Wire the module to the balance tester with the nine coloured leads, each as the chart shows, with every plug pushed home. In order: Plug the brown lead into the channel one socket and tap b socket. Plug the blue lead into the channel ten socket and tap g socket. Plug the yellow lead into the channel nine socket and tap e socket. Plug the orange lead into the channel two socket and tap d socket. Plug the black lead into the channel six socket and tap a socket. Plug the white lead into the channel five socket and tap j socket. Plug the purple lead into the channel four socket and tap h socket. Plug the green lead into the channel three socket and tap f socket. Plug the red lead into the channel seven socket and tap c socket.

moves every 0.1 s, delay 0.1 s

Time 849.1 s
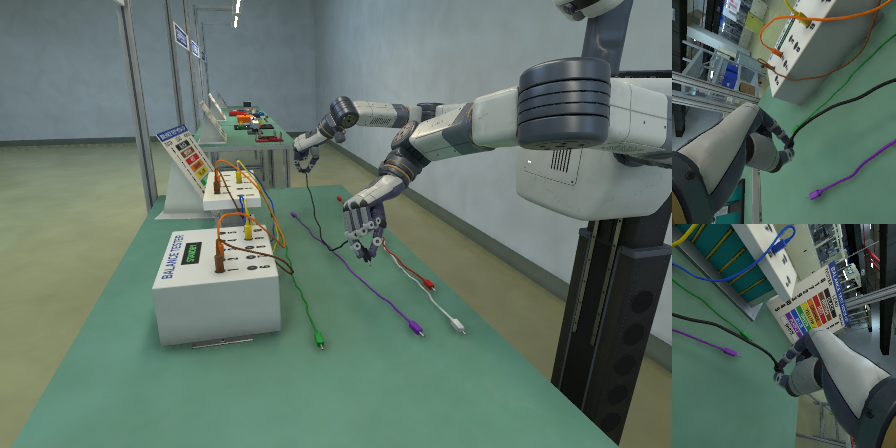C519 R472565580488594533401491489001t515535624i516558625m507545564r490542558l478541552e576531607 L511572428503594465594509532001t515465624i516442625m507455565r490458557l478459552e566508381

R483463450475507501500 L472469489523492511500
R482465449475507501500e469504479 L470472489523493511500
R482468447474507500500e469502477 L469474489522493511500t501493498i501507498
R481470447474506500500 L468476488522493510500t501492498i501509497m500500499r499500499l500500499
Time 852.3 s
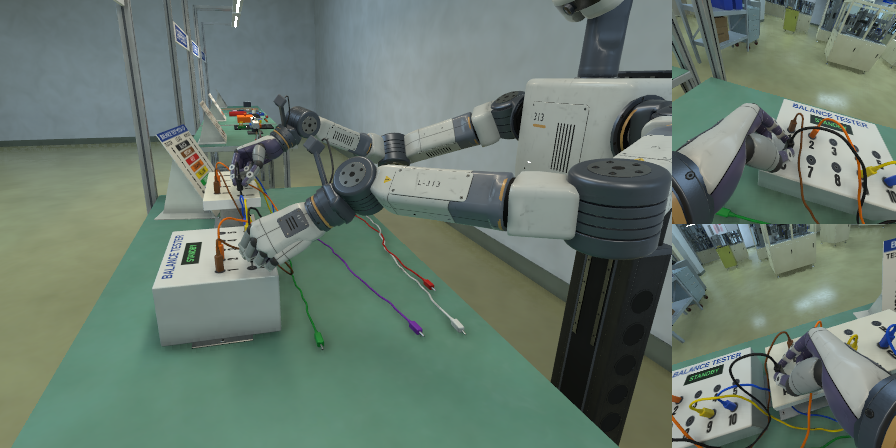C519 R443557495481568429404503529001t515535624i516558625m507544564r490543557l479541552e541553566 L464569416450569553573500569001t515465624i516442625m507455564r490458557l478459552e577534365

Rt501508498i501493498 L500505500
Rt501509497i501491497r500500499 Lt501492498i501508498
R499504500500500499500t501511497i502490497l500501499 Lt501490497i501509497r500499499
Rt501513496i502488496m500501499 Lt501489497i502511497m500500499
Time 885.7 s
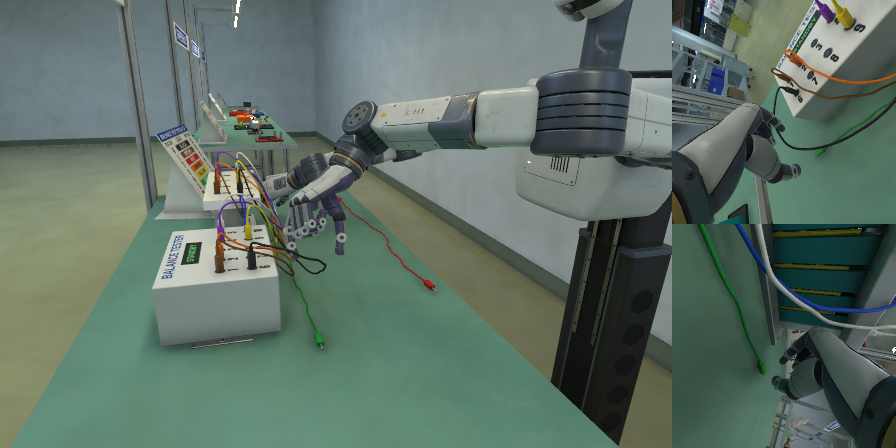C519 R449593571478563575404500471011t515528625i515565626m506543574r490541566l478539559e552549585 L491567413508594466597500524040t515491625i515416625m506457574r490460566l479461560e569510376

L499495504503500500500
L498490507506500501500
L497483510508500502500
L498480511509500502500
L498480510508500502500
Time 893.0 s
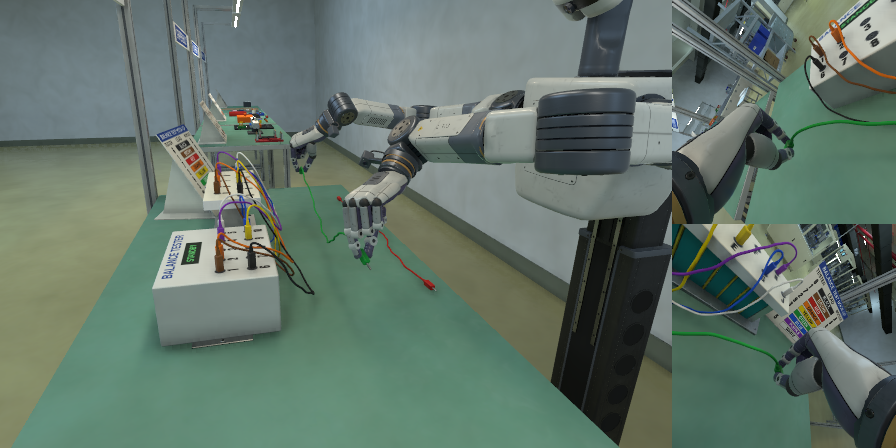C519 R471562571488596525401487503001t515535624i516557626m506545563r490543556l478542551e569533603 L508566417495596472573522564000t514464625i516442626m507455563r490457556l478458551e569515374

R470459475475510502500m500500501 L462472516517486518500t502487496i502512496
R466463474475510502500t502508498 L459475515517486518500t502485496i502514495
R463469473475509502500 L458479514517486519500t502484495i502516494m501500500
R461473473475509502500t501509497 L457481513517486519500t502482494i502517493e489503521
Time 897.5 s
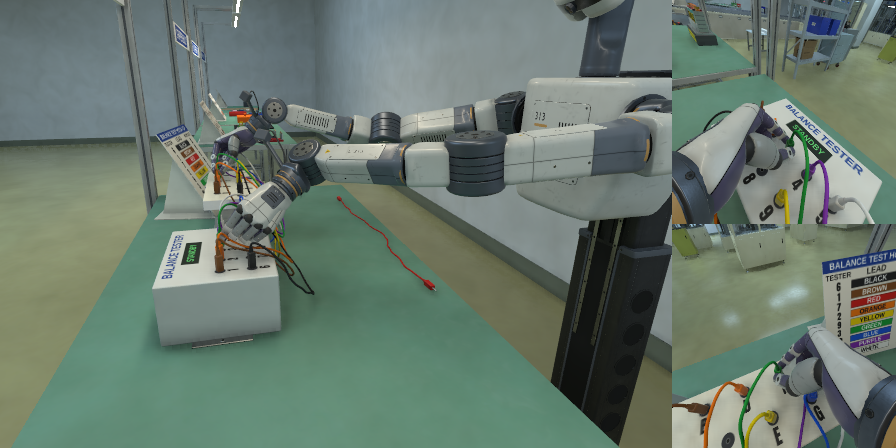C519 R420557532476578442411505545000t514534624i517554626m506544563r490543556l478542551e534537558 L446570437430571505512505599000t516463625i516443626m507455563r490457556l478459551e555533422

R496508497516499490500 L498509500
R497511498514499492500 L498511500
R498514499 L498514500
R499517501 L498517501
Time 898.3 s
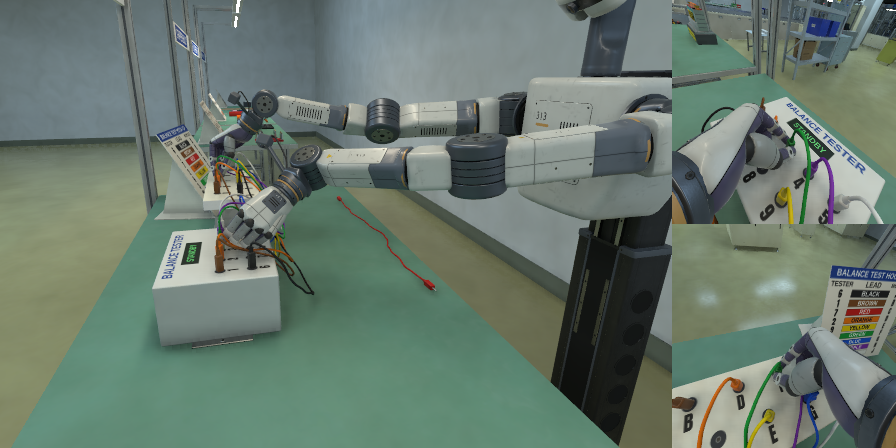C519 R420559532485590460410504544000t515535624i517555626m506545563r490543556l478542551e530528548 L446572437429570505512505599000t518463625i517443626m507455563r490457556l478459551e555534423

R497519500
R497519500
hold
hold
R497511500 L497510500
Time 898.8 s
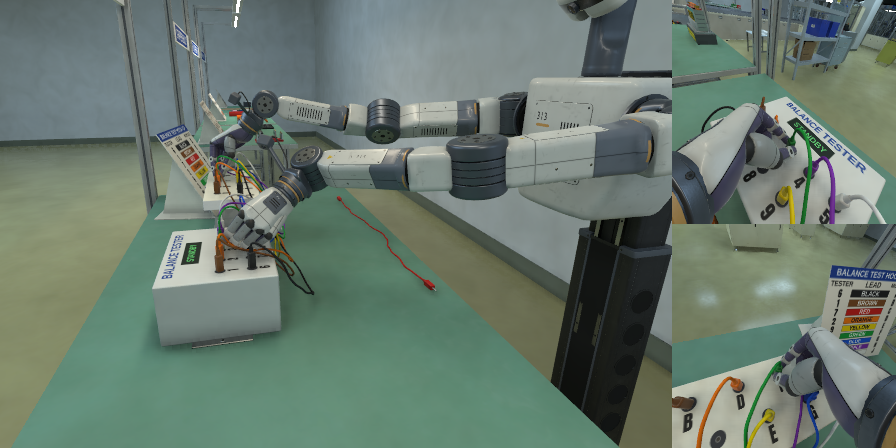C519 R420559532485590460410504544000t515535624i517555626m506545563r490543556l478542551e530529548 L446572438428570505512505599000t519463625i517443626m507455563r490457556l478459551e555535423

R497504500 L497504500i505529486
R497502500t502521492i504479490m500500502r500499502l501499501 L497502500t498479491i503521491m500500502r500501502l500501501
R499498501t501506497i501496497m500500504r500499504l501499502 L498499500t497495497i500505497m500502504r500501503l501502505
R502489505t500496500i499509500m500499510r500499506l501498507 L505491500t497507499i499494499m499501509r500502508l501503506
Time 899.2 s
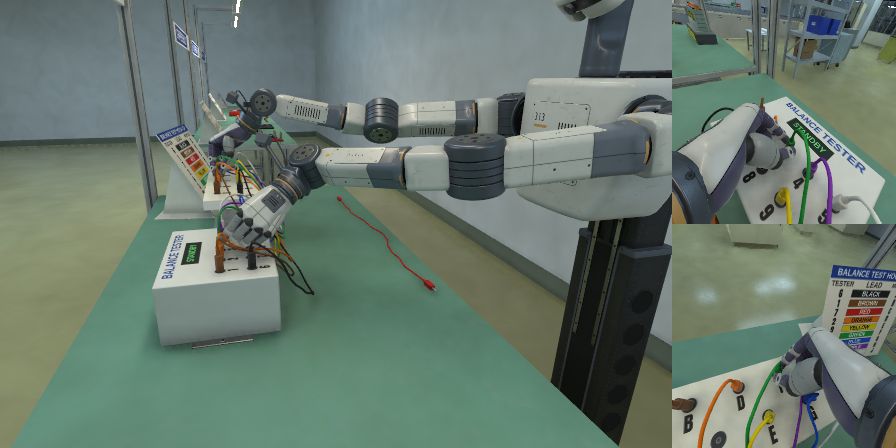C519 R419559532486591461411506544001t515534624i516555626m506545564r490542557l478541552e530528547 L446572438430571505512505599000t518463625i517443626m507455564r490457557l478459551e555534422

R506477512501500500500t500494500i499510500m500499508r500499505 L513482500499501499500t497508500i498492500m499500506r500502507l501501507e499489476
R517467525504498500500t500495500i498511500r500499504 L528473501496503496500t498509500i499492500m500500504e501482463
R528468535509495500500i499505500m500500502r500500504l500499502 L540472503492507491500t499505500m500500502r500501503e503480460
R535480543513492499500t501499500i500501500m500500502l500500502 L546479505488510486500t500501500i500499500m500500502l500500501e504482465
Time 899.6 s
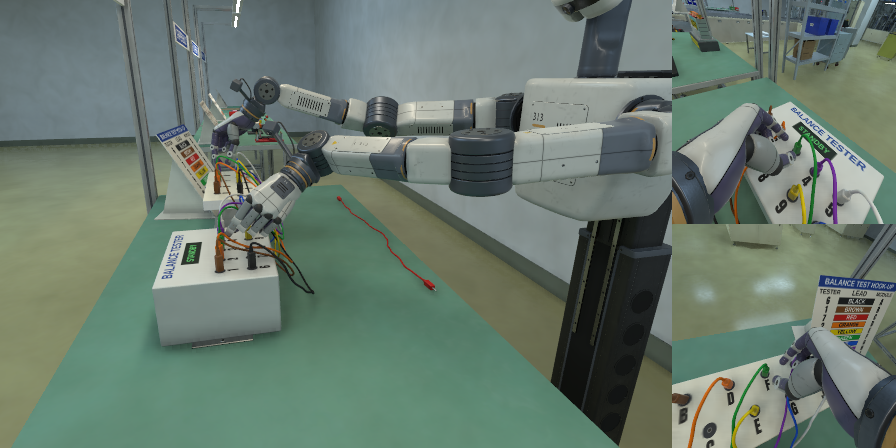C519 R423550539488593464410505543011t515529624i515565625m507544573r490541563l479540558e531527553 L453564438433574504515508599011t515472624i515435625m506456571r490460564l479461559e555530413

R538493545516491498500r500500502 L547489508486512482500i500501500m500500502e505483472
R540503546518490498500t500501500r500499501l500500501e529510553 L547499509485513480500m500500502e504486480
R541509544519489498500e532507551 L548503510485513481500e502488484
R543511544519489499500 L549505510484513481500e503490489
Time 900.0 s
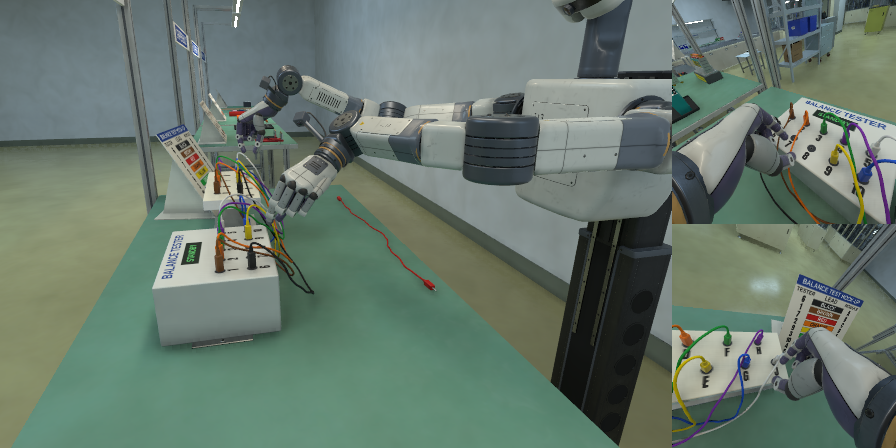C519 R439547558492599485405497532011t515528624i515565625m507543574r490540566l478539560e540531574 L473561441452588498534520592011t515472624i515435625m506456573r490460566l478461559e557523401

R544515542518490498500 L549509510484513481500e502493493
R543517542518490498500 L547511510484513480500e501491498
R542520541518489498500 L546512511485513480500e500486502
R543522541519489498500 L547513512485513480500e500475507
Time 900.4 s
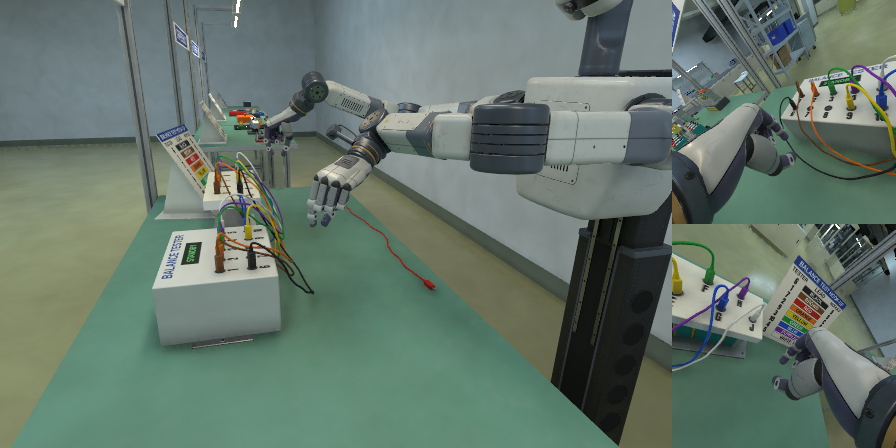C519 R456554576494599511402492517010t515529624i515565625m507543574r490540566l478539560e555532593 L493565444474595485556528578011t515472624i515435625m506456574r490460566l478461559e558519398

R544521540519490499500 L548513513484513481500e500464514
R544524539518490499500 L549515512484513481500e500462523
R544525539518490498500 L549515511484512480500e501464526
R543527538518490498500 L547516511484512480500e499481526
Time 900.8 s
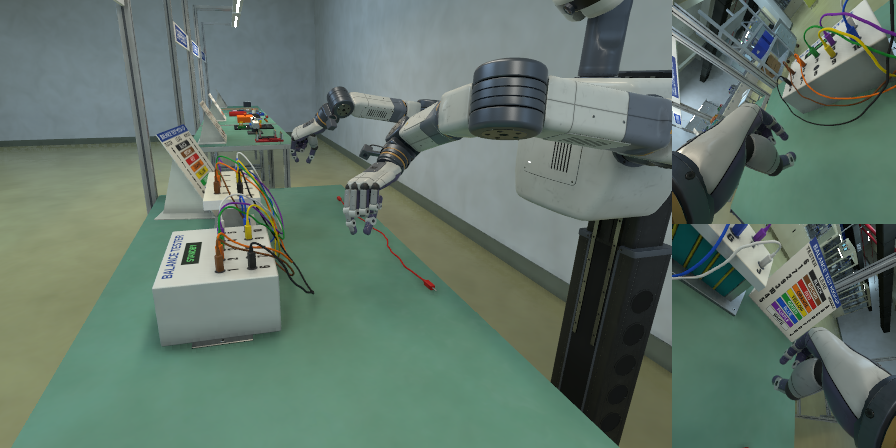C519 R474562594491593536400491500010t515529624i515565625m507543574r490540566l478539560e576529607 L513570448494594467575526560011t515472624i515435625m506456574r490460566l478461559e558507403

R542529536518490498500 L546518511485512480500e495510518
R542532535518490499500 L546522511485513480500e493526514
R540533533518490499500 L545524510485513481500e494521521
R535534529516491499500 L541525509485512483500e496511527
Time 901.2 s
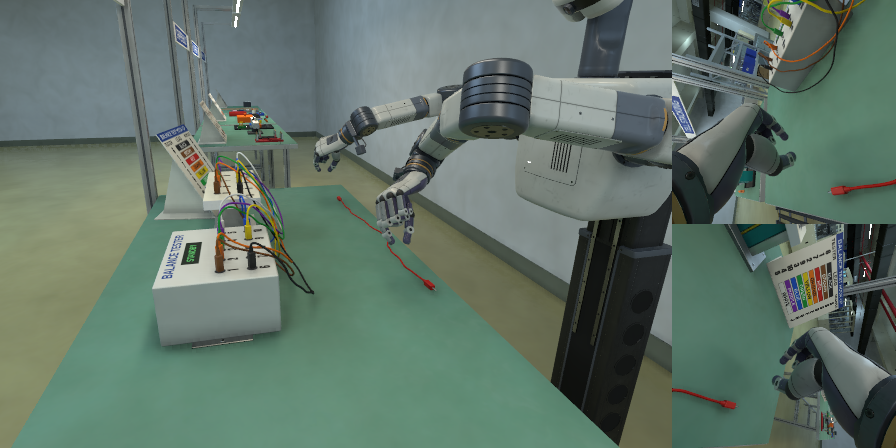C519 R491574609486581557401495484010t515529624i515565625m507543574r490540566l478539560e595518614 L533578452511584447590514541011t515472624i515435625m506456574r490460566l478461559e557508410

R528534525513493499500 L535526509487510485500e497509528
R520533519509495499500 L525527507491507488500
R512529513506497499500 L515526504495505492500
R505522507 L507521501498502496500
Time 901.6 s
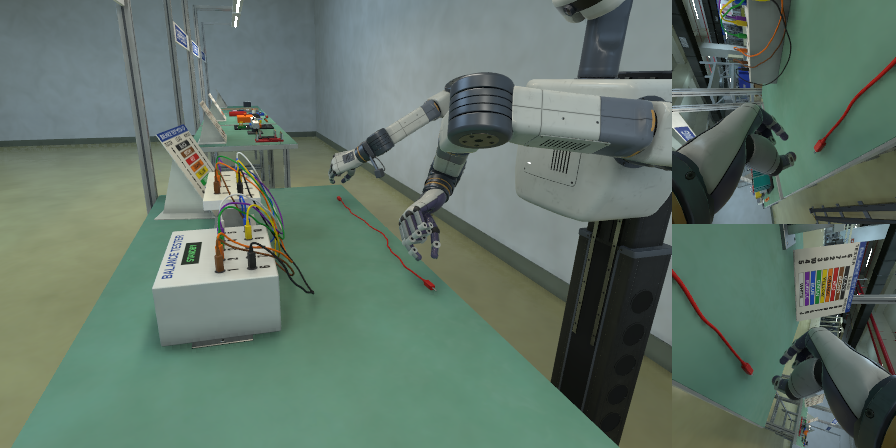C519 R501587619481570569403499474010t515529624i515565625m507543574r490540566l478539560e603512615 L546587455518571432596502528011t515472624i515435625m506456574r490460566l478461559e555513421

R501515502 L502514500e499514503
R500509500 L500508500500500500500
R500505500 L500505500
hold
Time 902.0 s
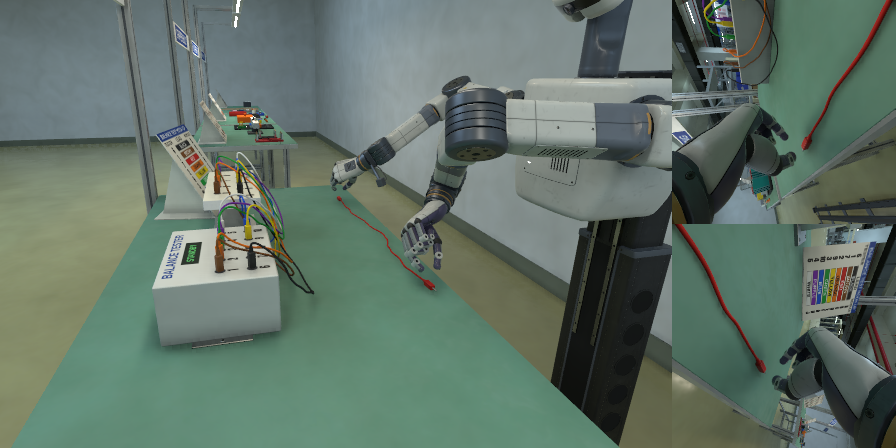C519 R502593620481569569404500473010t515529624i515565625m507543574r490540566l478539560e601513615 L547593455519570431596500527011t515472624i515435625m506456574r490460566l478461559e555518422

hold
hold
R500508500499500500500 L499507499500498500500
R500515500498499500500 L499515498501496500500
R500518500e496503500 L499518498501496500500e500518499
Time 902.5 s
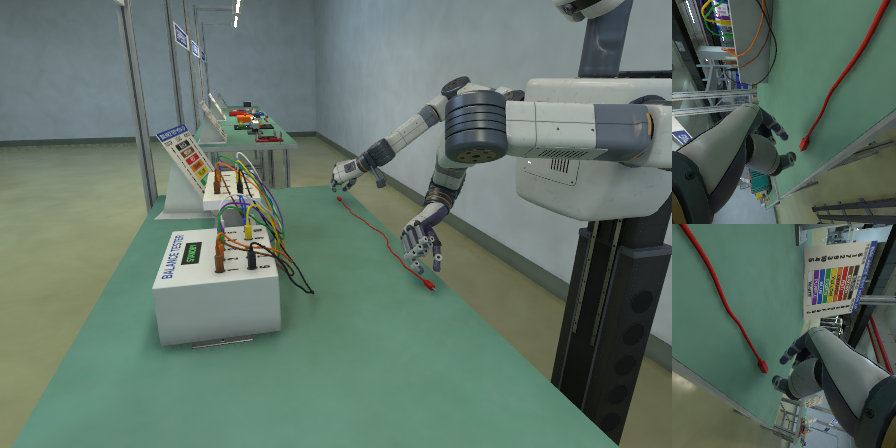C519 R502595620481570569404500474010t515529624i515565625m507543574r490540566l478539560e601514615 L547595454520570432596500528011t515472624i515435625m506456574r490460566l478461559e555519423

R499516500499500500500e494507500 L500515499e500517499
R500512500e495506500 L500512500e500514500
R500507500t500504500i500495500 L500508500t500496500i500505500
R501505500501500500500 L501505500499500500500
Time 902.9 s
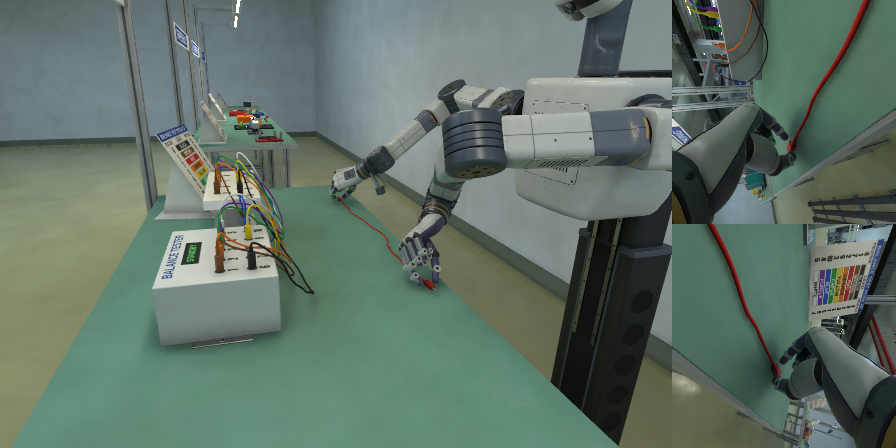C519 R502600620481571568404500473010t515529624i515565625m507543574r490540566l478539560e598516615 L547601454522571433595500531011t515472624i515435625m506456574r490460566l478461559e555525422

R500503500502500501500i500495500 L500502501498500500500t500496500i500505500
Rt500503500i501495500 L500501501t500496500i501505500
Rt500503500i501495500 Lt500496500i501505500
Rt500503500i501494500 Lt500496500i501506500
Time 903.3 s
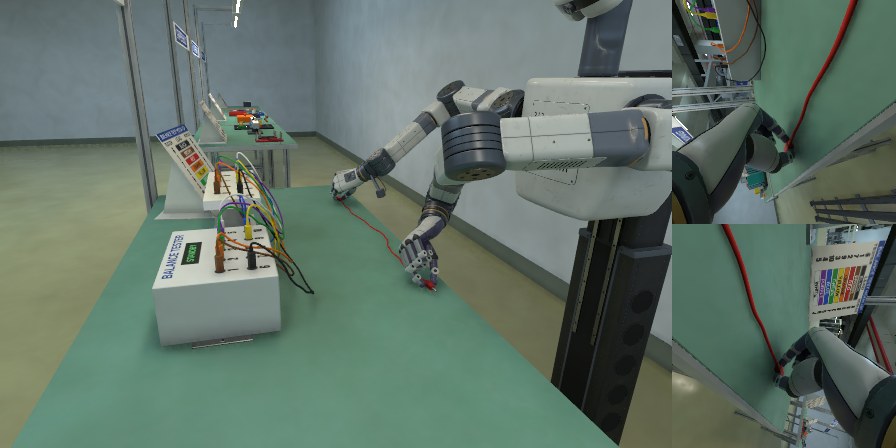C519 R502601620480569569404499473003t515533624i516560626m507544574r490540566l478539560e597517615 L547601454522569431595501531003t515467624i516441626m506456574r490460566l478461559e555526423

R500499500t500499500i500496499 L500500500t500499500i500503499
R500497500t501505498i501493497m500500499l501500499 L500497500t500494498i501508497m500500499r500500499
R500492500t501512496i502489495m500500497r500500497l501500497 L500493500t501488496i502512495m500500497r500500497l501500497e499490501
R500484500t501510497i501493497e505494500 L500484499t501491497i501508497e499482501
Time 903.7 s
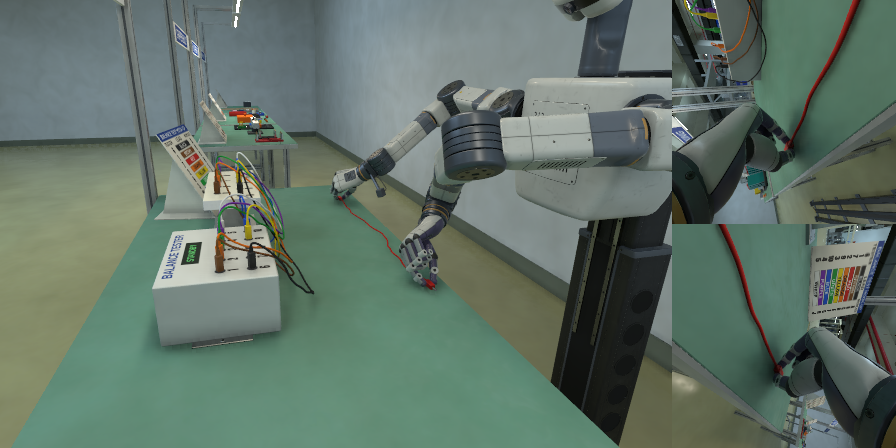C519 R502601620480569569404499473002t515533624i516556625m507544574r490540566l479539559e598517615 L547601454522570431595500531002t515466625i516443625m506456574r490460565l478461559e555526423

R500478499t501507498i501495498m500500497r500500497e505493500 L501478500t501493498i501506498m500500497r500500497e500478500
R500482500m500500497r500500497l500500497e505490500 L500482500m500500497r500500497l501499497e500484500
Rm500500497r500500497 Lm500500497
Rm500500497 L500499500m500500497r500500497
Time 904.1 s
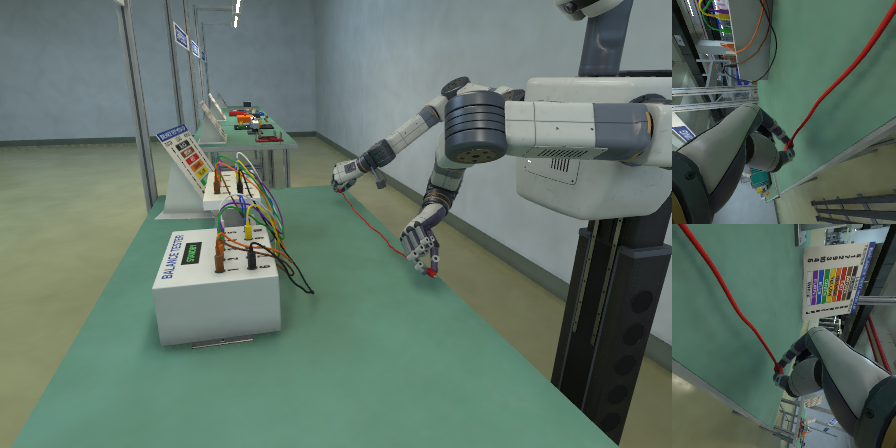C519 R502594620480569569404499473001t515534624i516557625m507544570r490540562l479539556e600514615 L547594454522570432595501531001t515466624i516443625m506456570r490460561l479460555e555519423

Rm500500497r500501498l500501498 Lm500500497r500499498l500499498
L500500500
Rm500500497r500501498 Lm500500497r500499498
R500493499498501500500 L499494499501499502500
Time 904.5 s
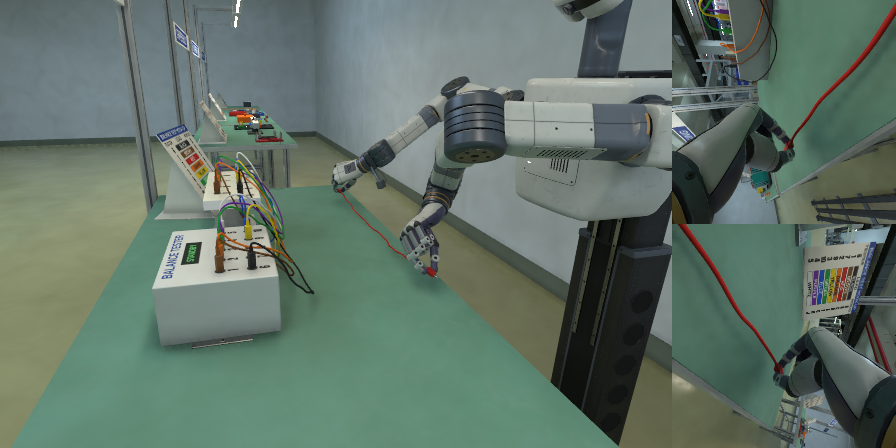C519 R502594620480569569404499473001t515534624i516557625m507544567r490541559l479540554e600514615 L547594454522570432595500531001t515466624i516443625m507456567r490459559l479459553e555519423

R498481497495503501500m500501498r499501499l500501499 L498483498504496505500e501485494
R494466491489505502500 L493471496508493509500r500499499l500500499e502476486
R489455483484508503500 L487461494511490514500e504469478
R483451473480510504500 L480458491513487516500e506470474
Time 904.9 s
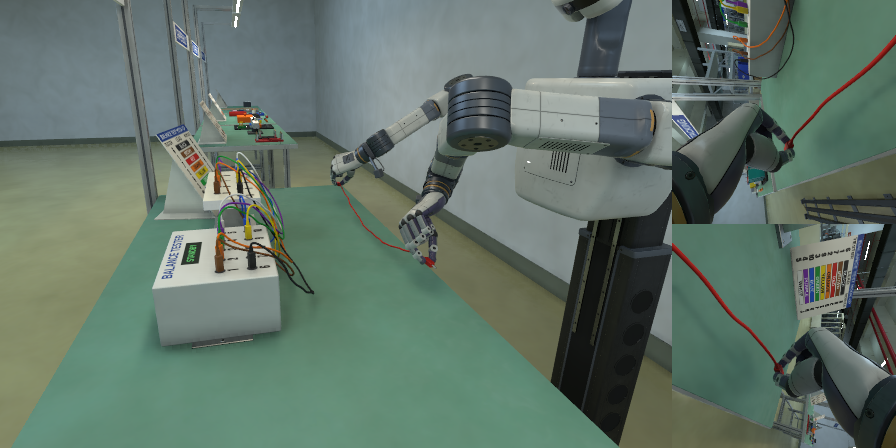C519 R500585618482576562402495478002t515534624i516557625m507545565r490541558l478541553e603511615 L545586454519576438593506537001t515466624i516443625m507456565r490459558l479459552e555514420

R477451465477511504500 L472459488515486518500
R474455460476511505500 L467464487515486518500e510468474
R472459457476512505500 L464467486515486518500e515456482
R472463455476512505500 L463470487514486518500e516459486
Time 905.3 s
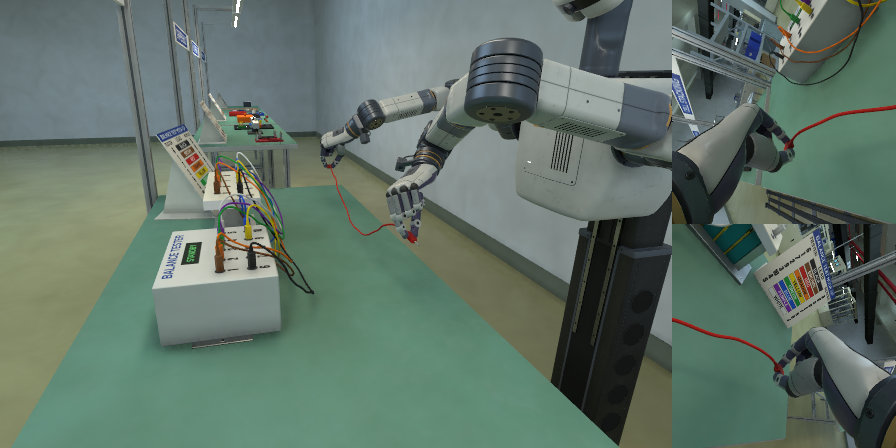C519 R491566602485591538401484497002t515534624i516557625m507545565r490541558l478541553e601513615 L533571449508591459580519557001t515466624i516443625m507456565r490458557l478459552e558501409

R472465454476512504500 L462472486515486519500e513476482
R470466453476512505500 L460474485515486519500e509489479
R469470451477512505500 L459476484515486518500
R469472451477512505500 L459478484515486518500
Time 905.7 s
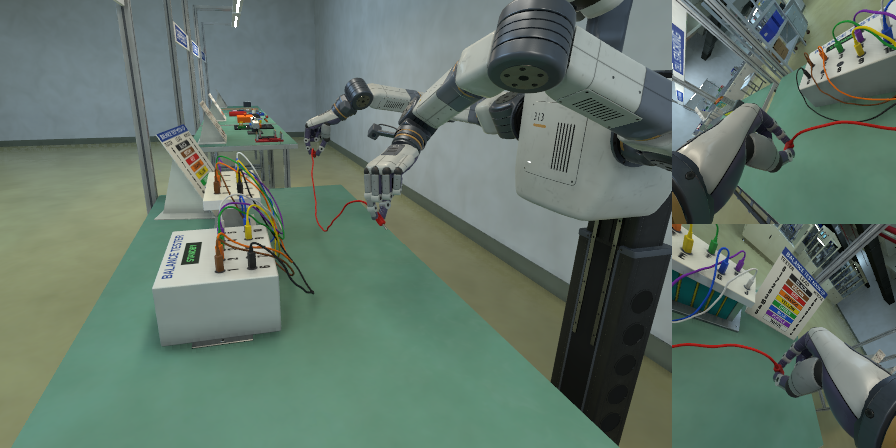C519 R480552582482598508404481520002t515534624i516557625m507545565r490541558l478541553e587522612 L517560444490597478561523576001t515466624i516443625m507456565r490458557l478459552e563490402

R470474451476511505500 L459480485515487519500
R470475450476511505500t501508498i501493498m500500499r500501499l500500499 L458481485515487519500t501491497i501508497r500499499l500499500
R470478450477512505500t501507498 L458483486515486519500t501492498i501507498m500499499
R469480448477512505500t501509498i501492498 L457484485515486519500t501490497i501508497
